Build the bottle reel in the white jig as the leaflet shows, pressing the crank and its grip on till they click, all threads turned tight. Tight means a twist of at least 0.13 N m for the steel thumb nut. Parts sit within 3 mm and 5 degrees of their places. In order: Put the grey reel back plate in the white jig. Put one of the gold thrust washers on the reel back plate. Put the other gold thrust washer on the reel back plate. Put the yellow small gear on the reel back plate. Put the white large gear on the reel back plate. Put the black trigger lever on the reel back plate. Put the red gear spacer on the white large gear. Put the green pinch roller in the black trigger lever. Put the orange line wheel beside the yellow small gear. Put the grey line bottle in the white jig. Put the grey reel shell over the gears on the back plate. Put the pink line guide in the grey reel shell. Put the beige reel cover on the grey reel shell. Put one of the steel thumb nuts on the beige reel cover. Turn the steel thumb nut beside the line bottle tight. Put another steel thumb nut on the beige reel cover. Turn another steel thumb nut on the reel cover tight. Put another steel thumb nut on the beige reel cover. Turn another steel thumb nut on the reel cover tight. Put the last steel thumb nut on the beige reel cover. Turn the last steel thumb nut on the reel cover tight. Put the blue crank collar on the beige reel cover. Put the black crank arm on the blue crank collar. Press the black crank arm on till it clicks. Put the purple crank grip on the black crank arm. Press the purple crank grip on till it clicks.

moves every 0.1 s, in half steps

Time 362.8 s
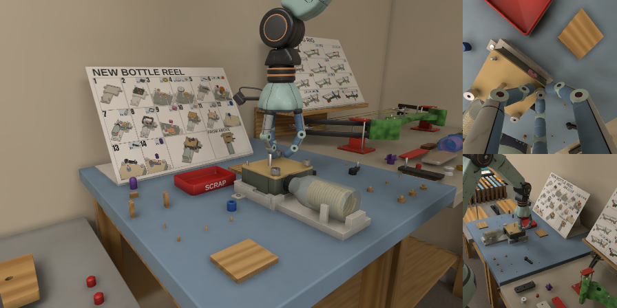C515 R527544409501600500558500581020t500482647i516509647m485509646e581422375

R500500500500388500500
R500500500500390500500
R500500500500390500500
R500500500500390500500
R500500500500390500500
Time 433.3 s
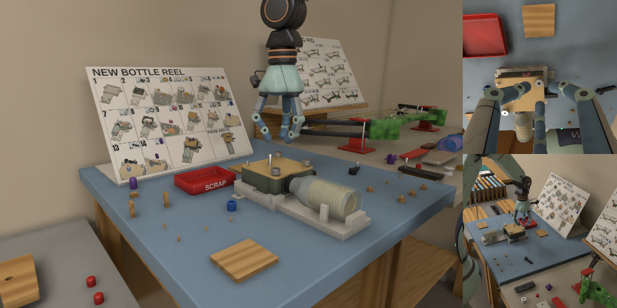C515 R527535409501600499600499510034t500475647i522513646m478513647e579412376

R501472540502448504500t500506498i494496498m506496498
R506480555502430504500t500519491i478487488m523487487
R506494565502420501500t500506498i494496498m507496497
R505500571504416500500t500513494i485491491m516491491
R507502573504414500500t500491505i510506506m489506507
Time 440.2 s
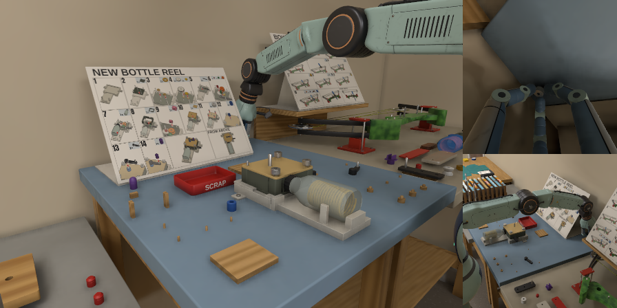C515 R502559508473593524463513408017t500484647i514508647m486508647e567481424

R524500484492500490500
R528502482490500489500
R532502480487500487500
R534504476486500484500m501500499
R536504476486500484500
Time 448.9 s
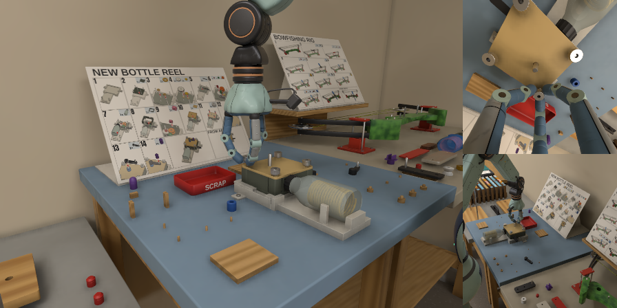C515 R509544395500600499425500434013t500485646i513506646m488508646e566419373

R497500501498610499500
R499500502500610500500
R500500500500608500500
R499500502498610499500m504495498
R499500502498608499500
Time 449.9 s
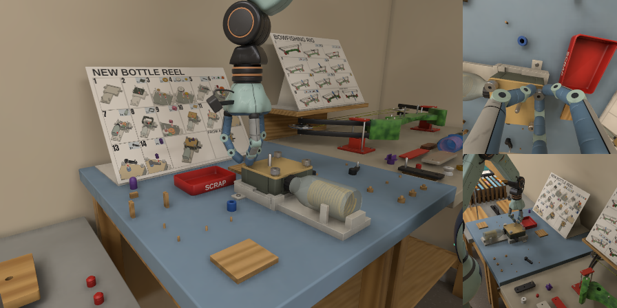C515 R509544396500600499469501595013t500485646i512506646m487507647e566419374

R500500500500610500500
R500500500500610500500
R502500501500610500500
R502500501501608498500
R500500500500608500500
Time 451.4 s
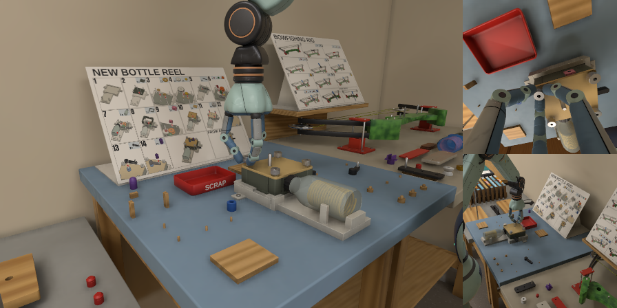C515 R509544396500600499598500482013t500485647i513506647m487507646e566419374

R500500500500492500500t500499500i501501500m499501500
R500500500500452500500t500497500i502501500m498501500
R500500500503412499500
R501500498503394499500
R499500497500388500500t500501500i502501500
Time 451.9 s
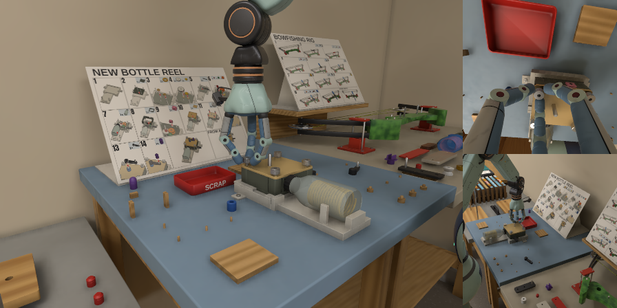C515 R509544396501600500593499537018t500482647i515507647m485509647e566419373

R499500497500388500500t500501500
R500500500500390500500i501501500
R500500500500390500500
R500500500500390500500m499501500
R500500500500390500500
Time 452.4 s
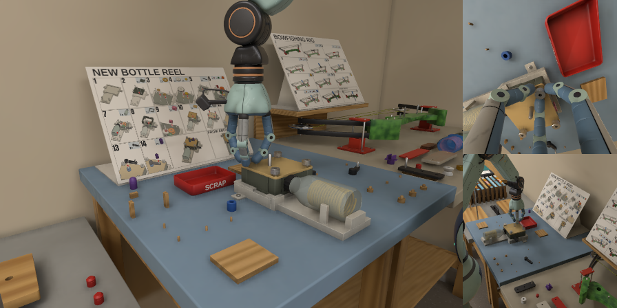C515 R509544395501600500513500599019t500483647i516508647m485508647e566419373

R500500500500390500500
R500500500500390500500
R500500500501392498500
R500500500501390498500
R500500500500388500500
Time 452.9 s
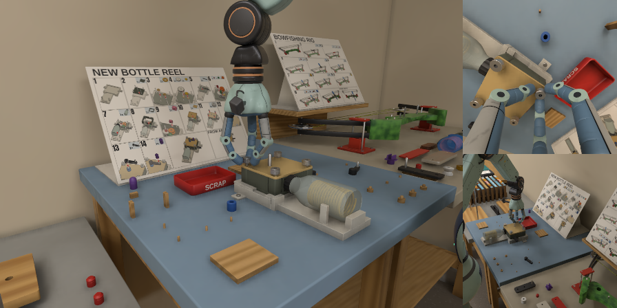C515 R509544395501600500421501562019t500483647i516508647m484509647e566419373

R500500500498388499500
R500500500500392500500
R500500500500390500500
R500500500500390500500
R500500500500390500500
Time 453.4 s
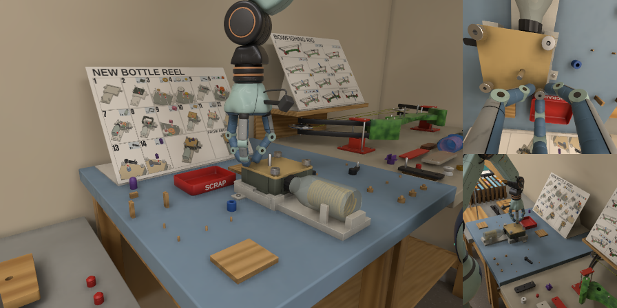C515 R509544395500600500407500462020t500483647i516508647m484509647e566419373

R500500500501390498500
R500500500501390498500
R500500500500390500500
R500500500500390500500
R500500500500390500500
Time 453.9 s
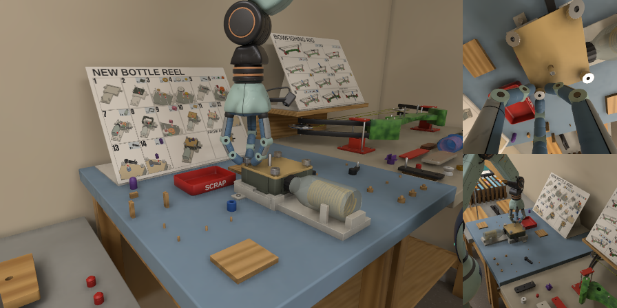C515 R509544395501600500477500403020t500483647i516508647m484509647e566419373

R500500500500390500500
R500500500500392500500
R500500500500390500500
R502500501500398500500
R500500500500436500500
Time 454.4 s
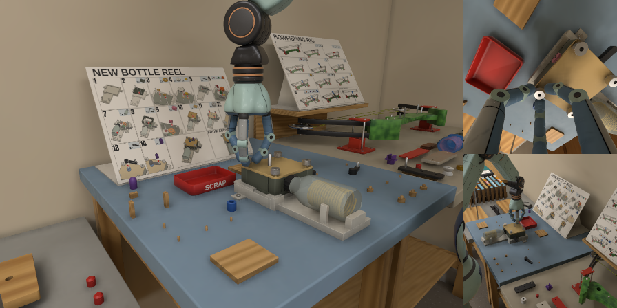C515 R509544395501600500572499431019t500483647i515508647m484509647e566419373

R500500500500478500500
hold
hold
R501498498t500506500i495497500m505497500
R501498498500502500500
R498498499500508500500t500501500i495497500m505497500
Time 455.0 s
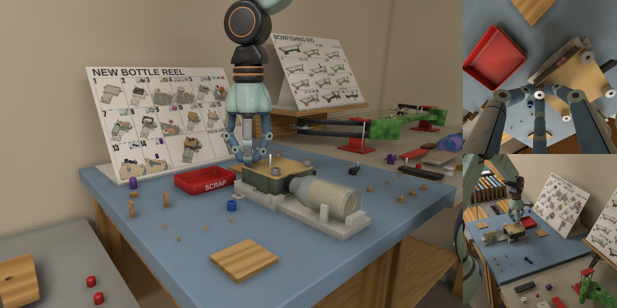C515 R509543395501600500583499445015t500485648i513507647m487508647e566419373

R500500500500522500500t500503499i497499499m502499499
R500500500500560500500t500507497i493496496m506496496
R500500500500596500500
R500500500500612500500i492497496
R500500500500618500500
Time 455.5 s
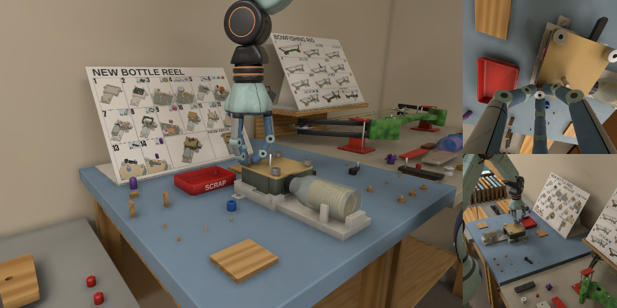C515 R509543395501600500533499406013t500486647i513506647m488508647e566419373

R498500499500618500500i492498496m505495497
R498500499500618500500
R500500500500618500500
R500500500500618500500
R500498500500620500500
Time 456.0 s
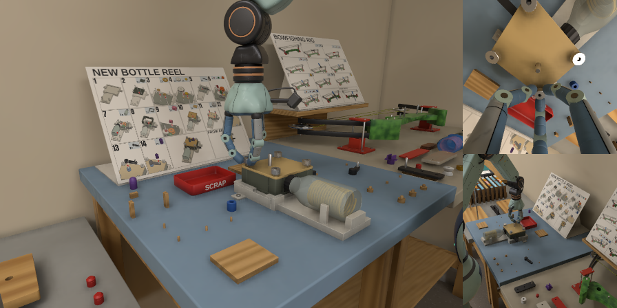C515 R509544395501600500429501429013t500486647i513507647m487508647e566419373

R500498500500616500500
R500500500500618500500
R500500500500618500500
R500498500500616500500
R500498500500616500500
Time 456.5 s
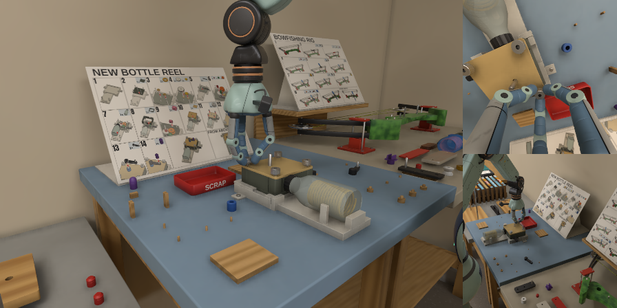C515 R509544395501600500405501533013t500486647i512507647m487508647e566419373

R500500500500616500500
R500500500502618501500
R500498500502618501500
R503498499499616502500
R502500501499618502500
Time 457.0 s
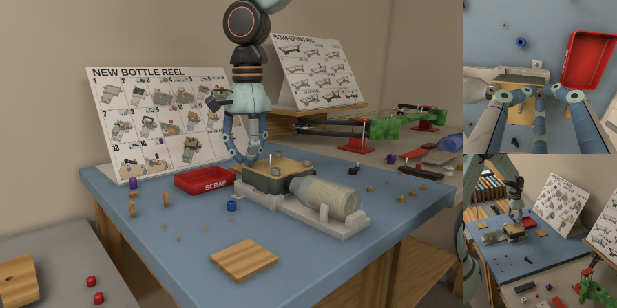C515 R509544395501600500476500597013t500486647i512507647m487508647e566419373

R500500500500618500500
R500498500500618500500
R501498498500618500500
R501498498500616500500
R501500498500618500500
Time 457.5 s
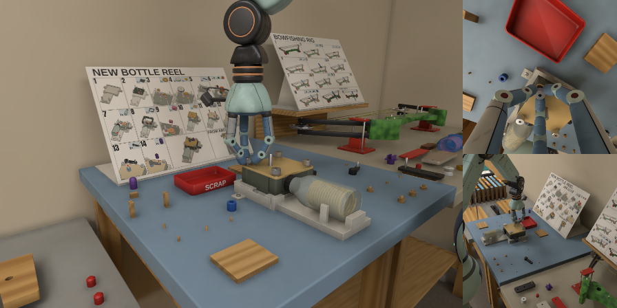C515 R509543395501600499584500555013t500486647i513507647m487508647e566419373

R500500500500616500500
R501500498500610500500i492498497m506494497
R501498498500568500500
hold
R500500500501504498500
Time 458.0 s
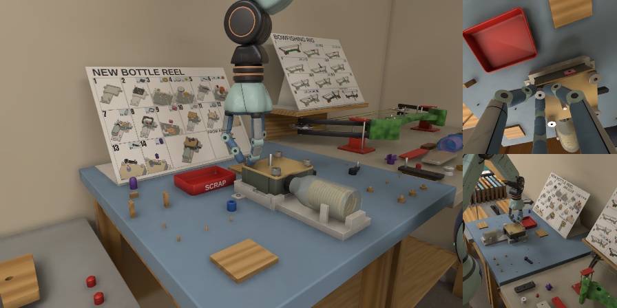C515 R509543395501600499599499484013t500486647i513507647m487508647e566419373

hold
hold
R501498498t500504498i494498497m504496497
R501498498500490500500t500501499i498499499m501498499
R499500497499452502500t500499500i501501500m499501500
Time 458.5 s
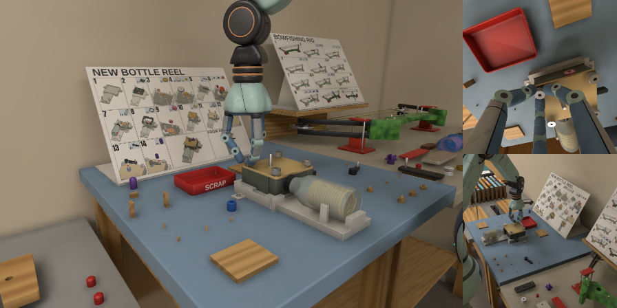C515 R509543395501600500599499486014t500485647i513507647m487508647e566419373

R499500497499412502500t500497500i503502500m497502500
R501500498500394500500t500496500i504502500m496503500
R500500500502388501500m497502500
R500500500500388500500i501500500m499501500
R500500500500388500500t500500499
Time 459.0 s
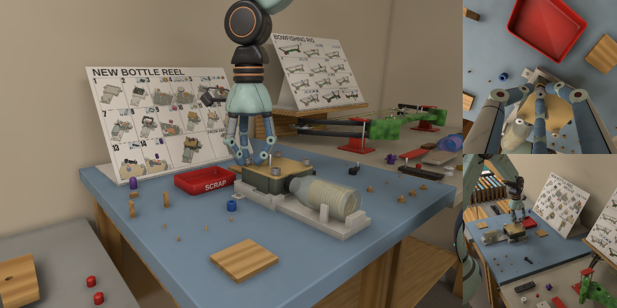C515 R509544395501600500569500573022t500481648i517510647m483510647e566419373

R500500500500390500500i499500499m501499499
R500500500500390500500m500501500
R500500500500390500500
R500500500500388500500
R500500500500388500500t500501500
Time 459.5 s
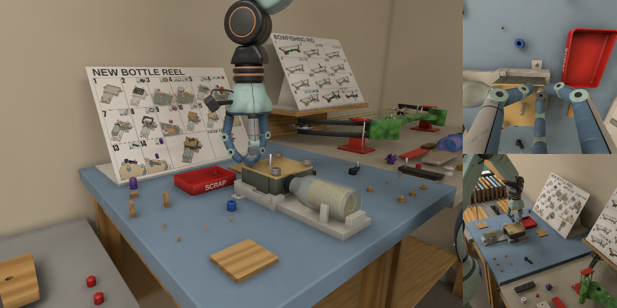C515 R509544395501600500471500596021t500481647i516509646m484509647e566419373

R499500502500388500500
R499500502500390500500
R500500500500390500500
R500500500500390500500
R500500500502390501500
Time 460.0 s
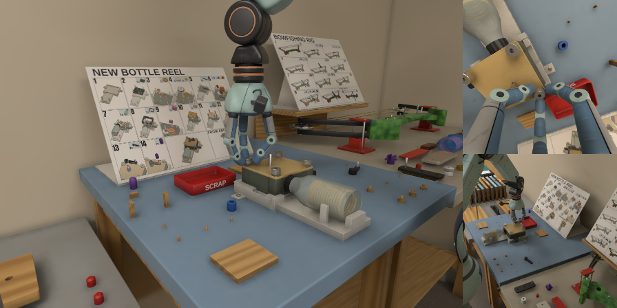C515 R509544395500600499402501522020t500482647i516509646m484510647e566419373

R500500500502390501500
R500500500500390500500m500499500
R500500500501388498500
R500500500501388498500
R500500500500390500500
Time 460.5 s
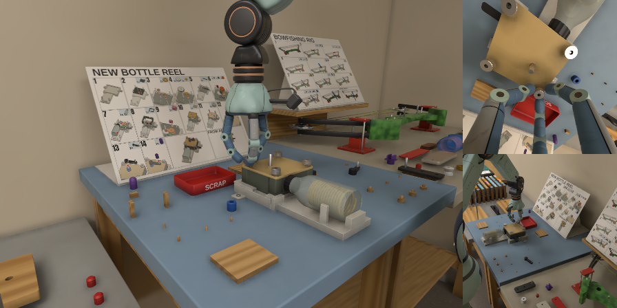C515 R509544395501600500433500426020t500482647i516509646m484509647e566419373

R500500500500390500500
R500500500502390501500
R500500500502390501500
R500500500500390500500
R500500500500390500500
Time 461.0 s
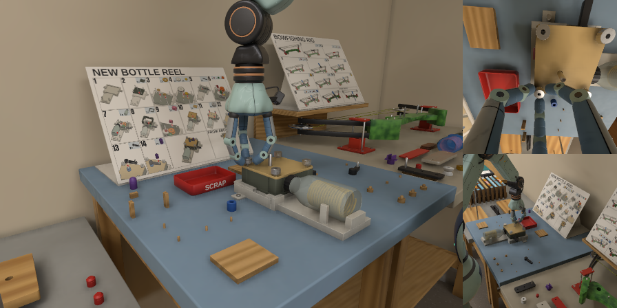C515 R509544395500600499531499405020t500482647i516509646m484509647e566419373

R500500500500390500500
R500500500502398501500i501499500
R500500500502436501500
R500500500500476500500
hold
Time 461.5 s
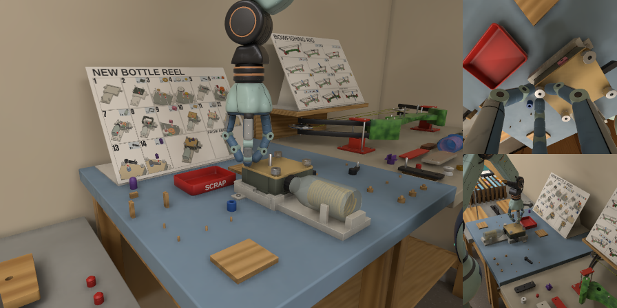C515 R509544395500600500585500448020t500482647i516509646m484509647e566419373

R500500500
Rt500505500i496498500m505498500
R500500500
R501500503500502500500t500505500m505498500
R501502503500508500500t500499500i500501500m505497500
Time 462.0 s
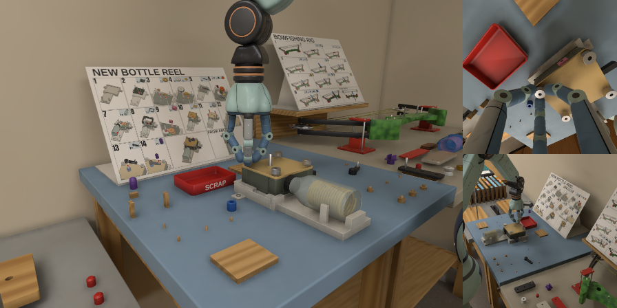C515 R509544395500600499585500447014t500485647i514508647m487508647e566419373

R500502500500522500500t500504498i496498498m505497497
R500500500500556500500t500506497i494496497m506496496
R500500500500590500500
R502500501500606500500t500505498m504497498
R502500501498608499500m505497497
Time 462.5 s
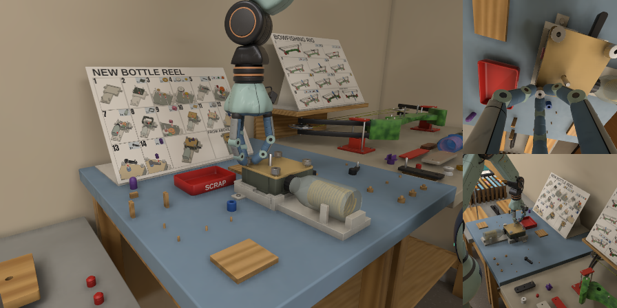C515 R509544395500600500530500404013t500485647i513507646m488507647e566419373

R500500500498610499500
R501500498500610500500
R501500498500612500500
R500500500500612500500
R500500500498610499500
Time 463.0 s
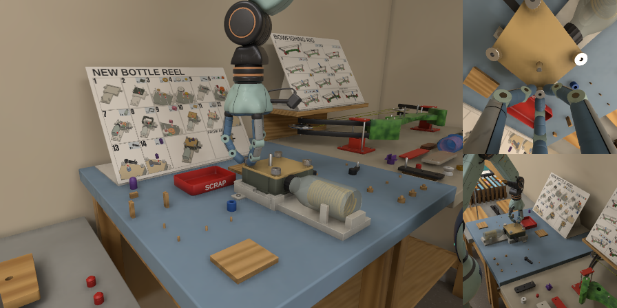C515 R509544395500600500432500426013t500485647i513507646m488507646e566419373

R501500498497610501500
R501500498499610502500
R501500498500610500500
R501500498500610500500
R498500499500610500500
